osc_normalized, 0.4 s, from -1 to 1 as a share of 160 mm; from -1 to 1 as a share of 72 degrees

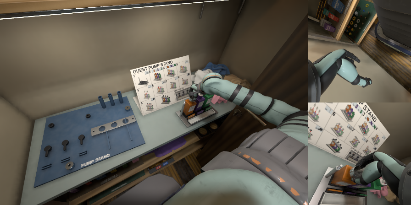R 380 -493 986, 0 1 -100, 90 -44 0, 26, tips 11 19 104, 20 57 105, 5 59 105. L 23 326 611, -48 23 -85, -86 5 50, 39, tips 13 -4 104, 12 -75 105, 6 -36 62. Base. Head -31 46. Camera 74 -42 1483, 57 -36 -74, -52 -85 2

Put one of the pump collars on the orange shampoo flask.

[0.009, -0.006, 0.002, 0.001, 0.000, -0.616, 0.71, 0.000, 0.000, 0.000, 0.000, 0.000, 0.000, 0.000, 0.000, 0.000, 0.000, 0.000, 0.000, 0.000, 0.000, 0.000, 0.03, 0.000, 0.000, 0.000, 0.000, 0.000, 0.000, 0.000, 0.000, 0.000, 0.000, 0.000, 0.000, 0.000, 0.000]
